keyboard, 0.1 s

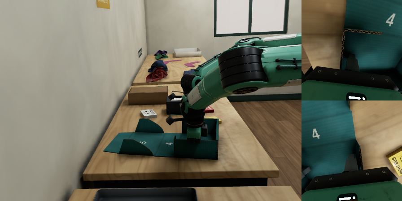R 159 480 1248, 0 100 0, 22 0 97, 0. L 148 501 1056, 5 99 16, 24 -17 96, 0. Base. Camera 1316, -1 26 96, 100 5 0

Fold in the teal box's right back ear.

R> d8 r1 s4 L> z4
